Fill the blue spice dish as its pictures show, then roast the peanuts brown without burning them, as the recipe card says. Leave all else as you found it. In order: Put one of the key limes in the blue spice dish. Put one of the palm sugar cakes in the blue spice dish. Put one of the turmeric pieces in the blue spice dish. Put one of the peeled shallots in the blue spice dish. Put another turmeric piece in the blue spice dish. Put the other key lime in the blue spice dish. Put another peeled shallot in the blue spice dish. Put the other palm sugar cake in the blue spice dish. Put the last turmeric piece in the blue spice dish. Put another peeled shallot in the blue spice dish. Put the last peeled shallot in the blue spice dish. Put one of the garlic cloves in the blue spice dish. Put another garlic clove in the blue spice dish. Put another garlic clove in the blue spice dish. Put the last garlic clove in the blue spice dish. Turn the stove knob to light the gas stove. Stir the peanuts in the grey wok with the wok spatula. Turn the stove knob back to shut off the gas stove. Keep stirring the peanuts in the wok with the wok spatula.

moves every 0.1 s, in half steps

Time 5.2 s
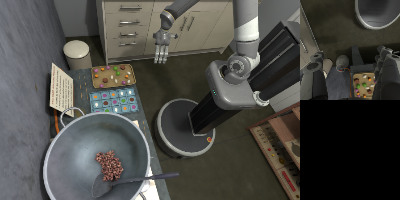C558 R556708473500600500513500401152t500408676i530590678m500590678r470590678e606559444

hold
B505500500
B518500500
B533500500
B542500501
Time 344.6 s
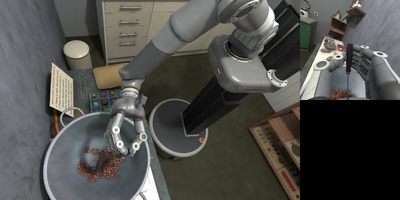C558 R511631282500506400407464498009t500481676i530514677m500514677r470513677e559540350

R528462496503500484500i500487495r500485494e532460500
R524448496507500485500
R522452496513500485500
R522464496517500485500
R524470496519500485500
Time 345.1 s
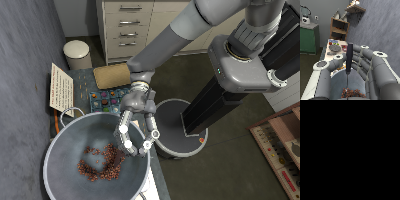C558 R518620281501515401402479496009t500481676i530515677m500514677r470513677e571527350

R524470496517502485500
R524476496517502485500
R518490499515502487500
R496526502508500499500e499512484
R474556504499496514500e462546471
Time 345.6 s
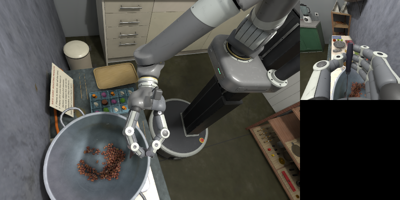C558 R522618281501528404401490496009t500481676i530515677m500514677r470513677e580520350

R464558505495494520500e450554476
R462542507495496520500
R469528510495496520500
R467522510495496520500
R464514507493498521500
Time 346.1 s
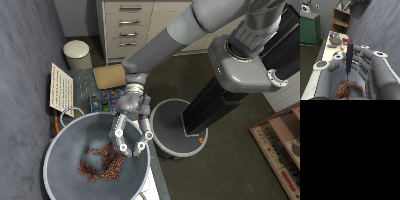C558 R513630282501524403405471492009t500481676i530515677m500514677r470513677e568532346

R466506506491498521500
R476488506485500517500
R484474501479500514500
R484480499475500512500e467528518
R482496497473500512500e457544517
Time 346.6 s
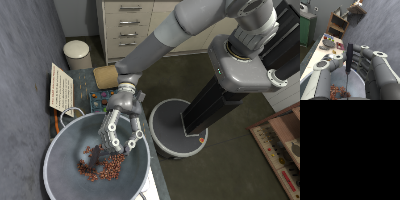C558 R506627283499508400410456497009t500481676i530515677m500514677r470513677e560538350

R482504495471500514500e451552522
R482504495471502514500e452554524
R481510493473502514500e455560519
R483514489477502514500
R489510493484502507500
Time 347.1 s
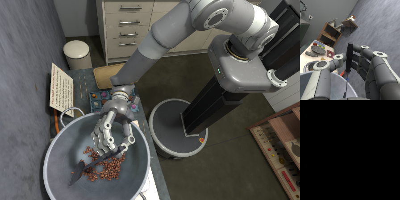C558 R500628281499483402417446511009t500481676i530515677m500514677r470513677e548553355

R496502498
hold
hold
hold
hold
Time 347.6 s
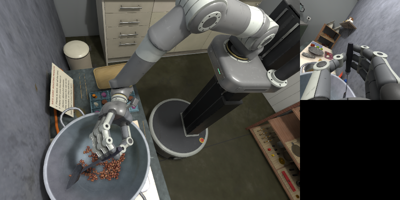C558 R500629281498480402417446512009t500481676i530515677m500514677r470512677e547555356

R518514503502500494500
R532524504505498488500
R538516503505498484500
R536502501505496482500
R536494501507494481500
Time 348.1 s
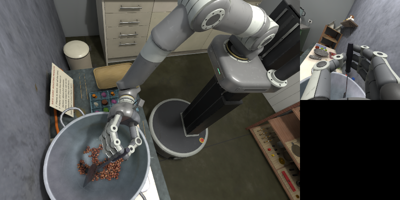C558 R507632281498484401411456509009t500481676i530515677m500514677r470512677e548553356

R534486502507496483500e522466492
R532472500507496483500e527456492
R530462498507496483500e532448498
R528456498507498483500e536442501
R528454498509498483500e540440503
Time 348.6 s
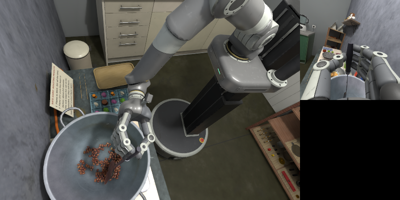C558 R516624281498491400404471504009t500481676i530515677m500514677r470513677e556540355

R528456496509496483500e544442501
R530464494511498483500e542450501
R528478494511498483500e536460501
R522494496509498485500e526476496
R500524500506500498500
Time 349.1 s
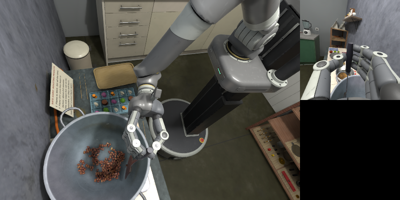C558 R524617280499501400401487500009t500481676i530515677m500514677r470513677e566527355

R478548504503500512500
R466548506503500518500
R466536506503500518500
R470524506503500518500i500485494m500483493
R468522506503500518500
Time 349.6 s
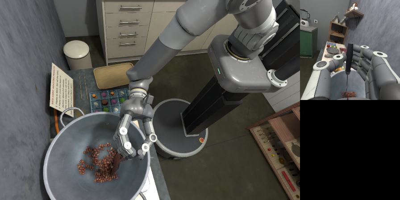C558 R516628281499504400404473500010t500481676i530515677m500514677r470513677e560536352

R464520507503502520500e493522486
R467514508505502518500
R474492506507500516500
R476472506511500513500
R478472508517500511500
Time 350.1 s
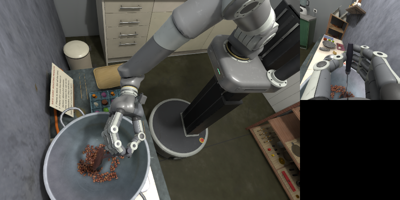C558 R507629283498510401409459497010t500481676i530515677m500514677r470513677e561537350

R478482508521500509500
R477488510523500508500
R475490512523498510500e531482482
R477498516523498510500e525490480
R483508513519498507500e515498483
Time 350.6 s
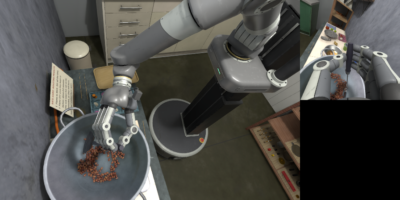C558 R501626286498530405413453487010t500481676i530515677m500514677r470513677e568532346

R504522502508502497500
R525532488495504488500
R537524485489504485500
R537508487489504485500
R535496489491504483500
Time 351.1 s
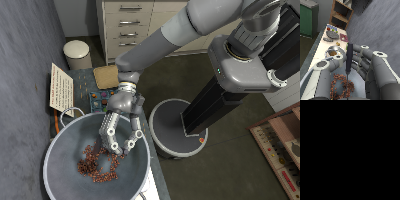C558 R507632284498528404408461490010t500481676i530515677m500514677r470513678e567533346

R535490489489504483500
R533480490487502485500
R529472492485502487500
R524464494481502489500e495492516
R522460496477500494500e489498519
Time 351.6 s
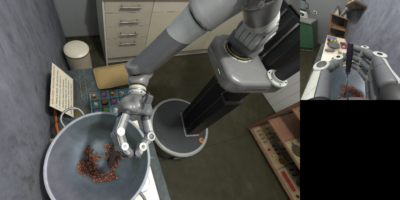C558 R515625281498514401404474498010t500481676i530515677m500514677r470513678e567530350

R520468497473498494500e476508524
R520480499471498492500e464520525
R520482499471500494500
R520482497471498494500
R520488497473496494500
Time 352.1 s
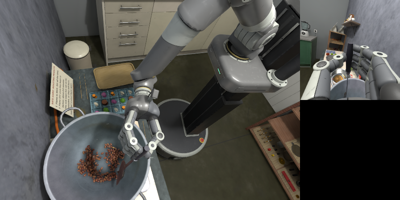C558 R521618280499489401402480503010t500481676i530515677m500514677r470513678e559534356

R516494497475498494500
R510496497484498497500
hold
hold
hold
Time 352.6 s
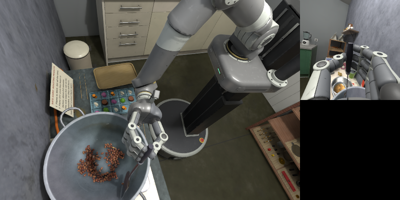C558 R523617280500477403402483504010t500481676i530515677m500514677r470513678e554539359

hold
hold
hold
R486530503502502506500
R472558506507504514500e484540479
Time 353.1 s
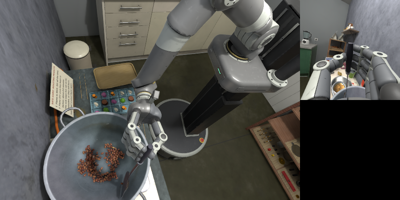C558 R522619280500478402402481504010t500481676i530515677m500514677r470513678e553541359

R464556507511506517500
R466538504511506517500
R468526504511504517500
R466520506511504517500
R464514507511504517500
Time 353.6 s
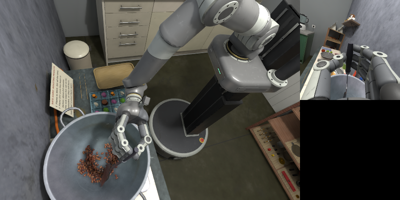C558 R513630281499488401407465505010t500481676i530515678m500514677r470513677e552547354

R466506504511504517500
R468484504511504515500e521482484
R472468506513502513500
R472472506515502513500
R469488508515502515500
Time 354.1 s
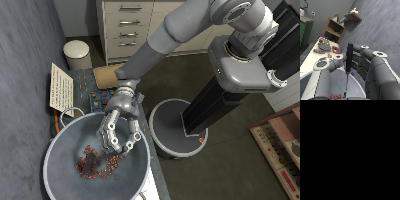C558 R504627283498500400412452502010t500481676i530515678m500514677r470513678e557543351

R465504509515502515500
R471518508515502511500
R498526502508500499500
R526524496499500490500e499508490
R538514493497502484500e504500494
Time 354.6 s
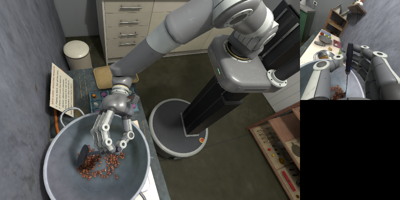C558 R501632284497509400414449498010t500481676i530515678m500514677r470513678e558544348

R538504493497502482500e506492500
R536494493497500482500e508488501
R536490493497498482500
R536488493497498482500
R534482496499498482500
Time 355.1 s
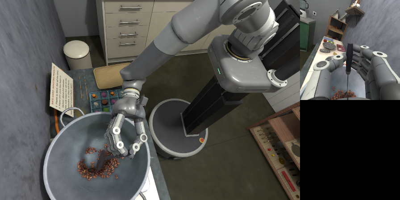C558 R511631282498506400407464500010t500481676i530514677m500514677r470513678e560540348

R528464496503500484500
R522448496507500485500
R522452496513500485500e552444498
R524466496517500485500
R524470494517500485500
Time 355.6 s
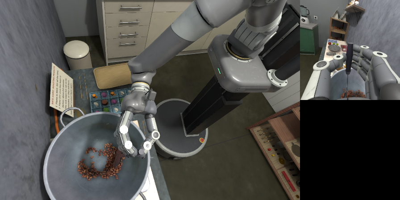C558 R518621281499515401402479498010t500481676i530514677m500514677r470513678e571527349

R522468496517502485500
R522474498517502485500
R518490499515502487500
R498526500508500499500
R476554504499496514500e464544475
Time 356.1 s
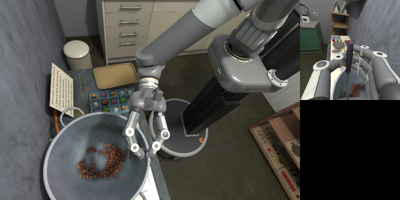C558 R522618280500528404401490497010t500481676i530514677m500514677r470513678e580519350

R464556507495496518500
R466542506495496520500
R469528508495496520500
R467522510497496520500
R465520511497498520500
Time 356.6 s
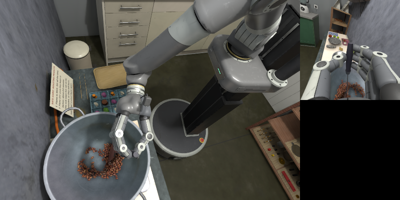C558 R513629282500524403404471493010t500481676i530515677m500514677r470513678e569531346

R467512508493498519500
R476488504487498517500e478518506
R482470503483500515500e483510511
R484478501479500514500
R482496499475500514500
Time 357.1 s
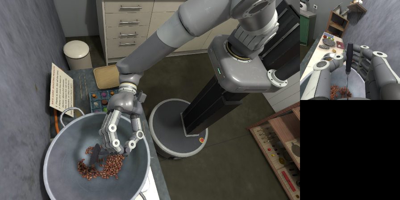C558 R506627283498511401410456497010t500481676i530515677m500514677r470513678e562537349

R478504498473502514500
R478504498473502514500
R482512495475500516500
R481518493479502514500
R488514495486502507500
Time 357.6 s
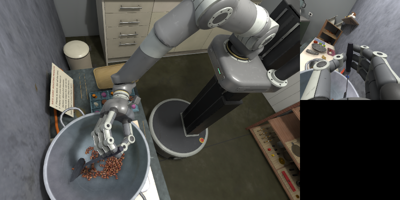C558 R500629282497487401417445510010t500481676i530515678m500514677r470513678e549551354

hold
hold
hold
hold
hold
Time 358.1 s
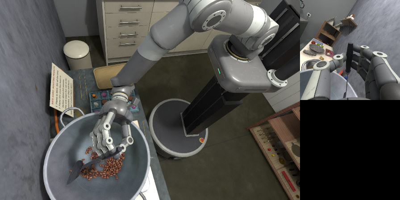C558 R500630281497485401417445511010t500481676i530515678m500514677r470513678e548553355

hold
R516512501502498494500
R530522502503496486500e505500492
R536514501505496484500
R536500501505496484500
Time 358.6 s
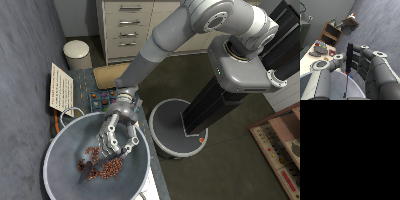C558 R505633281497487401412452508010t500481676i530515678m500514677r470513677e549552354

R536490501505496482500
R534486500505496482500
R532476498505496484500
R532466496505498484500
R528456498505498484500e536448497
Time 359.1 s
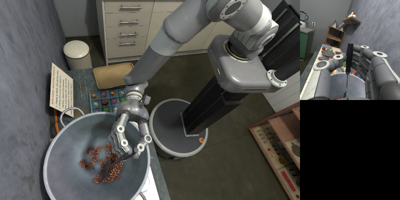C558 R514628281498492400405468504010t500481676i530515678m500514677r470513678e555542354

R526450498507498485500
R526456496507498483500
R528466494507498481500
R528480494509498483500
R522496496509498487500
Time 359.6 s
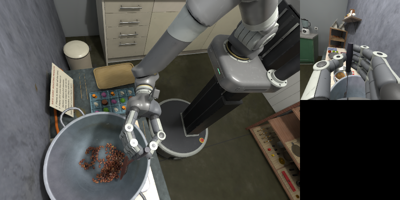C558 R522618280499500400401484501010t500481676i530515678m500514677r470513678e565529355

R500526500506498500500
R476548504503500514500e476538480
R462548507503500520500
R462536507503500520500
R465526509503500520500
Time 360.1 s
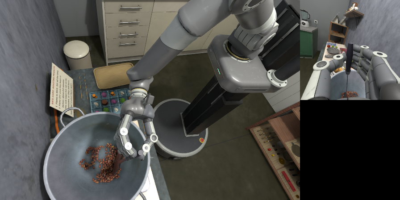C558 R516628281499504400403474499010t500481676i530515678m500514677r470513678e561536351

R465520509503502520500
R462512507505502520500
R466502506507500520500
R474484506513500515500e523484486
R478470508519500509500e541464483
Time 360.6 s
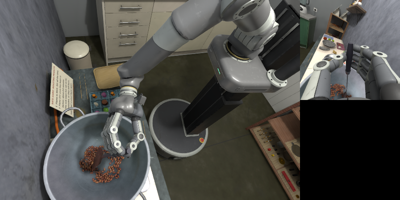C558 R507630283498511401409458497010t500481676i530515678m500514677r470513678e561538349

R479470510525500508500
R477484512527500510500
R475500516525498510500
R479512516523498506500
R500522502510502497500
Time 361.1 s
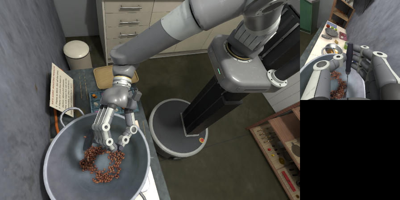C558 R501628286498533406413454485010t500481676i530515678m500514677r470513678e569532345

R525526488495504490500
R537520485489504485500e494510496
R535506487489504485500
R535496489489504485500i500484493r500486493
R535488491489504483500
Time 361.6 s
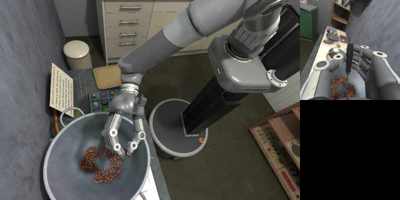C558 R509631283498526403407465492010t500481676i530515678m500514677r470513678e568533345

R531480492487502485500
R527470492485502487500
R524464494481500491500
R518462497477500494500
R518470499473500494500e477510520
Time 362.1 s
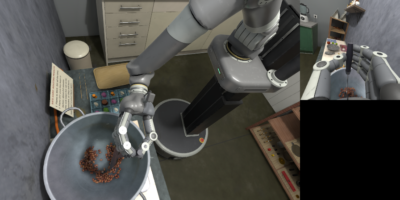C558 R516623281499510400403475499010t500481676i530515677m500514677r470513677e566530351

R520480499471498494500
R522484496471498494500
R518484497473498494500
R518488497473498494500
R518494497475498494500
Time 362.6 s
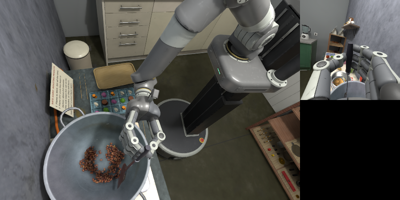C558 R522617280499484401402481504010t500481676i530515677m500514677r470513677e557536357

R510500497486498497500
hold
R502498500
R502498502498500500500
hold
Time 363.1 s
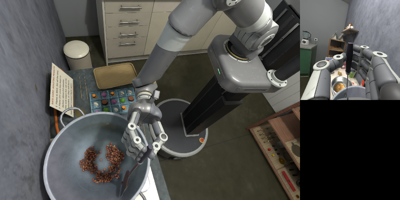C558 R523617280500478403402483504010t500481676i530515677m500514677r470513677e554539359

R500500500
hold
hold
hold
R486530507504500506500e491522487
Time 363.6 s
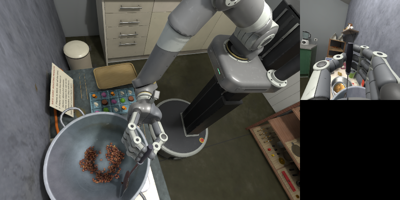C558 R523617279500477403402483504010t500481676i530515677m500514677r470513677e554539359

R473558510507500514500
R464554507509500517500
R464538507509502517500
R468524506509504517500
R468518504511506517500
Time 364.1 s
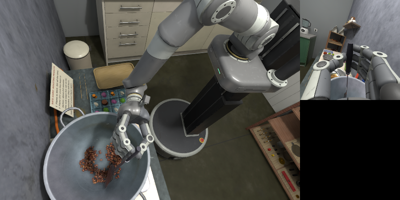C558 R515629282501485401405468503010t500481676i530515677m500514677r470513677e551548355

R464514505511506517500
R464506505511504517500e511500481
R470486506511502515500e521482482
R474466504513502513500
R472470506515502513500
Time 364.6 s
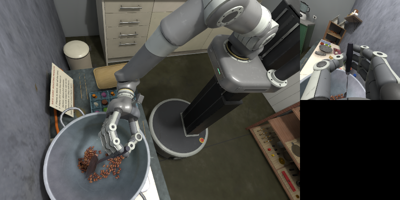C558 R506628283500497400411454501010t500481676i530515677m500514677r470513677e555545351

R467488508515502515500
R465506509515502515500
R470518506513502513500
R498524500506502502500r500487495
R526526496501500490500e501508490
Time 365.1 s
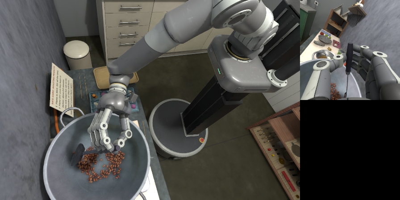C558 R499630284499508400416446497010t500481676i530515677m500514677r470513677e557544348

R538516495499500484500e504500494
R538504495497500482500e506492500
R536494495497500482500
R536490495497500482500
R536486493497500482500
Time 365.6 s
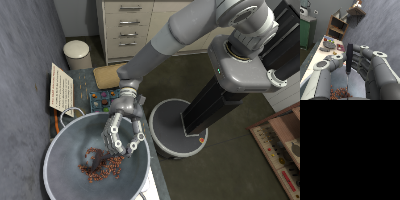C558 R509631283500506400408461498010t500481676i530514677m500514677r470513677e559542348

R534482496499498482500
R528464496503498484500
R522450496509500485500e544446501
R522452496513500485500e554444496
R524464496517500485500
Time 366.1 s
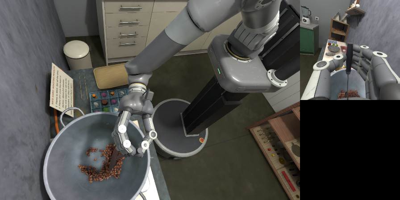C558 R517622281501511401403476496010t500481676i530514677m500514677r470513678e568530349

R522470496519502485500
R522470496519502485500
R524476496517502485500
R518490499513502489500
R496524502506500502500
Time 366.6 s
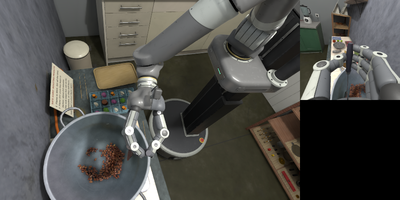C558 R523616281502527404401491496010t500481676i530514677m500514677r470513678e581519350

R476554504501496512500e464544475
R466556504497494518500e454554475
R464542507495496520500e459546485
R467528508495498520500
R469522510495496520500
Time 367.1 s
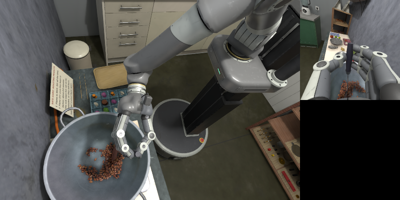C558 R515628282501525403403475493010t500481676i530514677m500514677r470513678e571530345

R467518508495496520500
R466510506493498519500
R476488504487500515500
R484470501481500513500
R486478501475500512500
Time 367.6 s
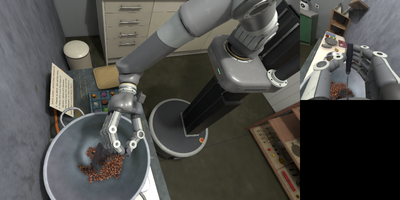C558 R507628283500515401409459494010t500481676i530514677m500514677r470513678e563536348

R484496499473500512500e457540517
R482506497473500514500
R482506495473500514500
R482512495473502512500
R483520493477502512500
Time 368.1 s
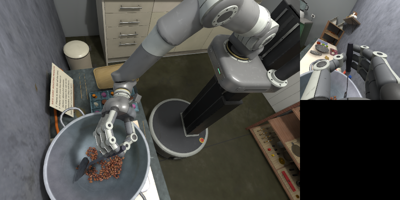C558 R502628282499489401415448506010t500481676i530514677m500514677r470513678e551549354

R490516495486502507500
hold
hold
hold
hold
